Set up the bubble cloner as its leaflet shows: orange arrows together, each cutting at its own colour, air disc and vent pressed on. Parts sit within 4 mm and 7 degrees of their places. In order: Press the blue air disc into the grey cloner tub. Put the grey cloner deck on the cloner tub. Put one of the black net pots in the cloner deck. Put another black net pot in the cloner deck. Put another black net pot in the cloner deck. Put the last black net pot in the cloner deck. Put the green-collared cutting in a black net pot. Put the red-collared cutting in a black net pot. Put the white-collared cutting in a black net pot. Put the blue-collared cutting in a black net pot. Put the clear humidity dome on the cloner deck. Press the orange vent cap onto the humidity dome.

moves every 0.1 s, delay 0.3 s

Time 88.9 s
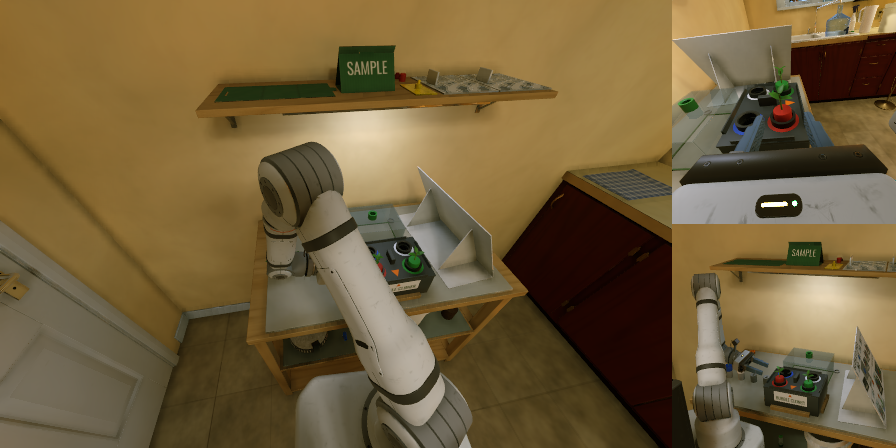C542 R516639364594531516517500401056e491537320

R461489501496500520500
R461490505496500520500
R461492510496500520500
R462493515497500520500
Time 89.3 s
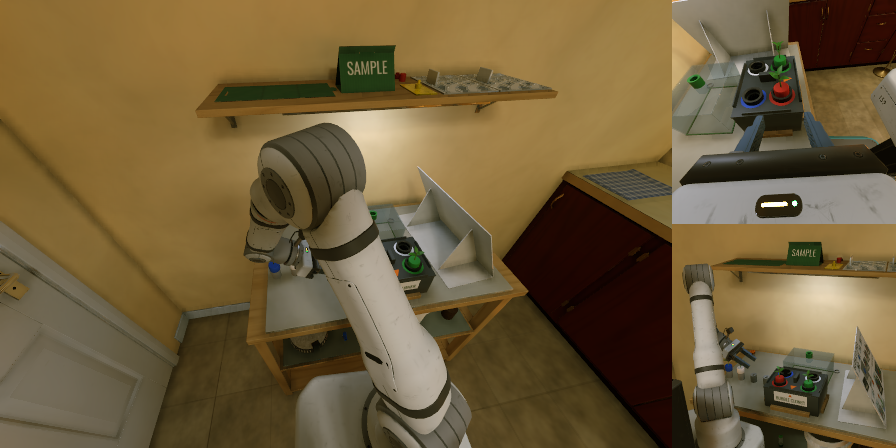C542 R501634362581557514517500401056e496529310

R464496519496500520500
R465499524496500520500
R468503527496500521500
R470507529497500521500
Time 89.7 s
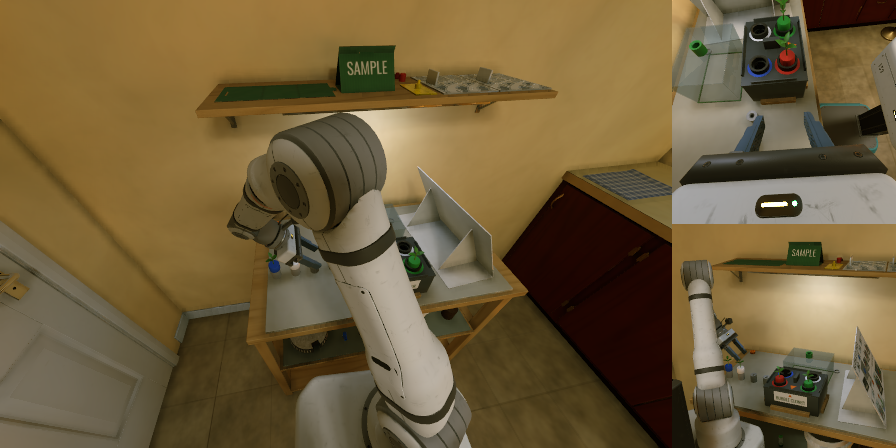C542 R485631367562578511517500401056e500527308

R473513529497500521500
R476519528496499520500
R480526524496499520500
R484532518497500520500
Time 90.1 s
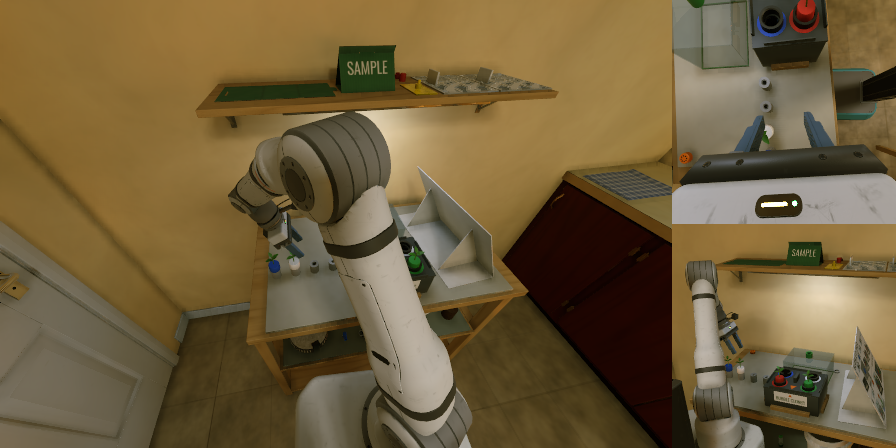C542 R471634379534594506517500401056e501529314

R489538511497500518500
R493544505498500514500
R497545502498500509500
R499539500
